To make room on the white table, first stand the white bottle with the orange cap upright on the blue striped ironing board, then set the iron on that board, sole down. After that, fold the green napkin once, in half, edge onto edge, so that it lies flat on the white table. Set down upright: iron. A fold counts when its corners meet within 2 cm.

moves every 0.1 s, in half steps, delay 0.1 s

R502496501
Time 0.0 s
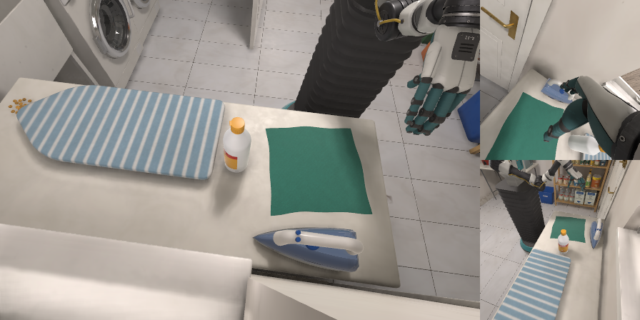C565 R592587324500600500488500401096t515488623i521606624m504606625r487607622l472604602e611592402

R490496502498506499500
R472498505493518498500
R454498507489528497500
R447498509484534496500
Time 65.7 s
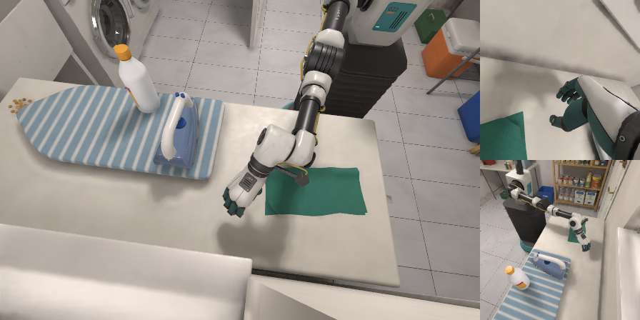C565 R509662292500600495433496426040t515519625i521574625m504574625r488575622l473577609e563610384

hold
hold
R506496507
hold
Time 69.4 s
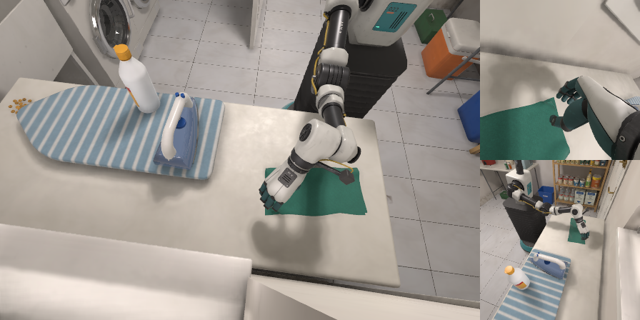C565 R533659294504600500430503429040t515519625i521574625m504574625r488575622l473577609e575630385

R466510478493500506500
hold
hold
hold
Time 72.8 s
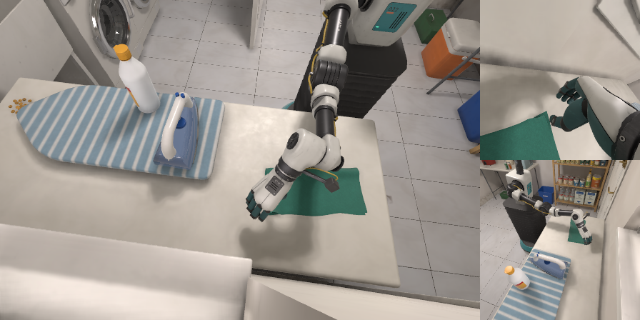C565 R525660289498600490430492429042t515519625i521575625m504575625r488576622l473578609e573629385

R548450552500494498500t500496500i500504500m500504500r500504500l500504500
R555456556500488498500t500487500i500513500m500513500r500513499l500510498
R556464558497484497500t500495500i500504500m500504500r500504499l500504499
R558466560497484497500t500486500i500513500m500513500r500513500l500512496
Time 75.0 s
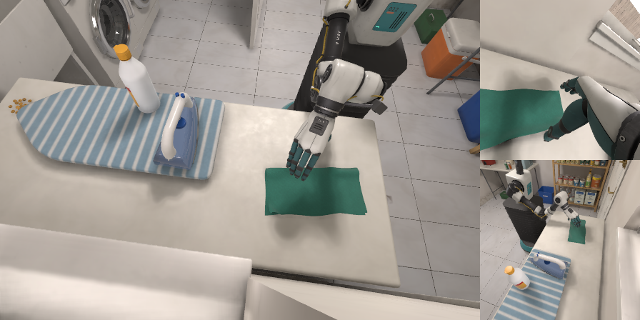C565 R553640318505599485448490415096t515488623i521605624m504607625r488607622l472604602e583653396

hold
hold
hold
hold
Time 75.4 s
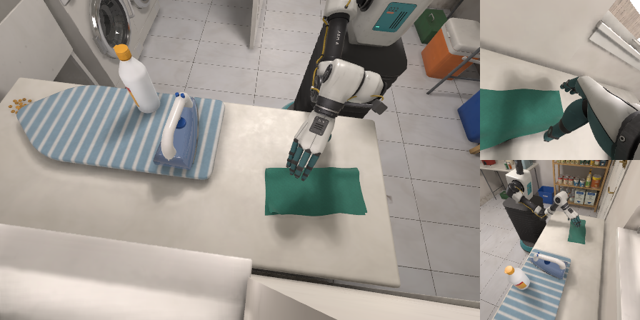C565 R553640318505599485448490415096t515488623i521605624m504607625r488607622l472604602e583653396

hold
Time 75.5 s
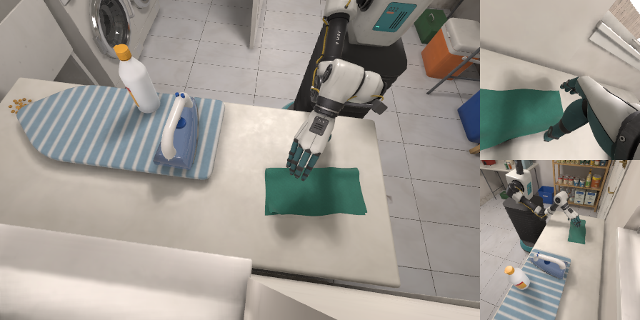C565 R553640318505599485448490415096t515488623i521605624m504607625r488607622l472604602e583653396

hold
hold
hold
hold
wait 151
done
